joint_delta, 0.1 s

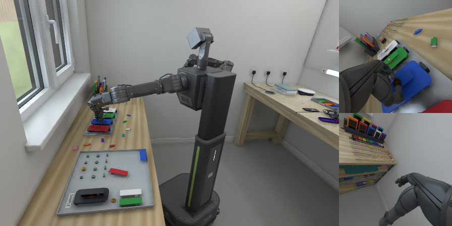R joints 101 73 -90 126 69 -75 56, 481 -266 1083, 0 -1 -100, 100 0 0, 81, tips 13 -11 103, 20 90 104, 5 89 105, -8 34 55, -18 33 50. L joints 64 73 -90 70 127 -39 -60, 510 479 843, -1 0 -100, -84 55 1, 11, tips 16 -23 90, 15 -56 91, 6 -37 60, -8 -35 54, -18 -33 49. Torso joints 739. Base. Camera -749 980 1525, 67 -62 -42, -65 -76 8

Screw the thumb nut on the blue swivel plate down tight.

R500500500500500500500499t500500500m500500500r500500499l500500499 L500500500500500500500489t499493499i501508499m500500500l500500500 B500500500
